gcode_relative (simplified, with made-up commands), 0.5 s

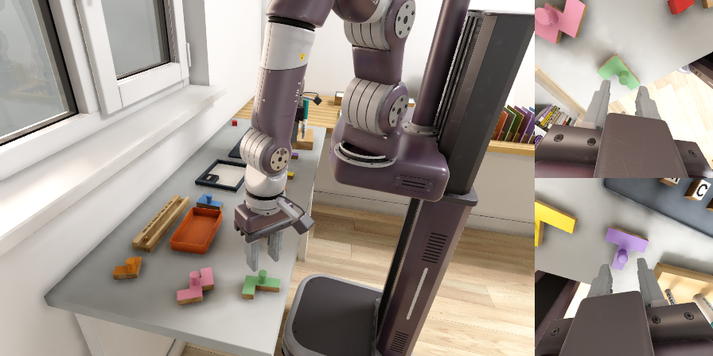R 327 -180 80, 1 0 -100, 63 -78 0, 37. L 205 423 82, 0 0 -100, -60 -80 0, 38. Base. Camera 53 854 518, 28 -82 -50, -94 -34 3

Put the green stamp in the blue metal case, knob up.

T2 G91 G1 X1.1 Y-0.8 Z-41.6
